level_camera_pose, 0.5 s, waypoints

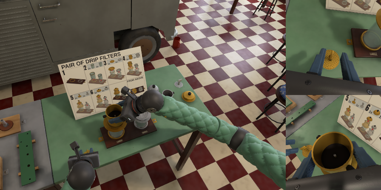R -84 761 506, -74 66 14, 19 0 98, 73. L -197 851 364, -16 70 70, 98 0 22, 33. Base. Camera 945, 4 78 63, 100 -5 0
R479690377426566514519500598073 L451713341484570570598500522033 B500500500

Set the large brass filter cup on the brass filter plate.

R479691377426566514519500598065 L451713341485570570598501521033 B500501500
